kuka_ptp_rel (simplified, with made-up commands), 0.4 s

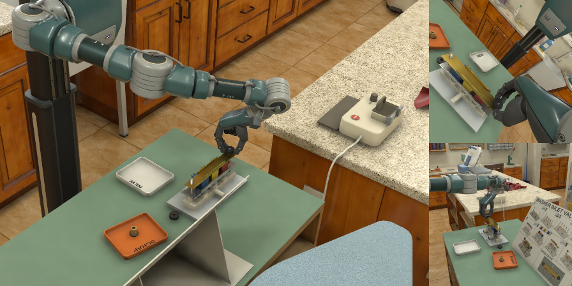R joints 83 -10 -98 31 110 -113 -150, 540 73 959, -1 1 -100, -97 -23 1, 19, tips 15 29 124, 24 65 126, 6 63 125, -10 41 65, -21 39 59. Torso joints 752. Base. Camera 1312 -1154 2045, -45 67 -59, 81 59 5

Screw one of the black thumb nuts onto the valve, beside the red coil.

PTP_REL {A1 -1.93, A2 10.63, A3 7.25, A4 12.17, A5 5.99, A6 11.57, A7 30.39}
GRIP(1.9)
SET_thumb({thumb_x 0.6, thumb_y 4.1, thumb_z -1.4})
SET_index({index_x -0.1, index_y -3.6, index_z -1.0})
SET_middle({middle_x 0.2, middle_y -2.9, middle_z -0.6})
SET_ring({ring_x 0.0, ring_y 0.0, ring_z -2.5})
SET_little({little_x 0.3, little_y -0.1, little_z -2.4})
